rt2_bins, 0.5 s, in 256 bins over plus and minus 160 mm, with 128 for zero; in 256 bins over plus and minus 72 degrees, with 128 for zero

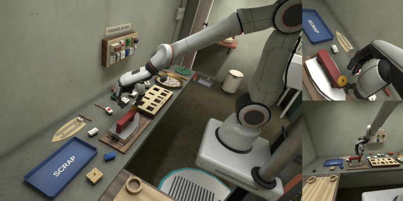R 563 120 137, 0 0 -100, 89 45 0, 39, tips 20 33 177, 34 94 178, 9 94 178, -14 57 94, -30 55 85. Camera 256 733 642, 26 -79 -56, -89 -41 17

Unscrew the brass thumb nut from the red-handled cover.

0 139 133 128 128 128 128 191 129 132 127 128 128 128 128 128 128 128 128 128 128 128 128
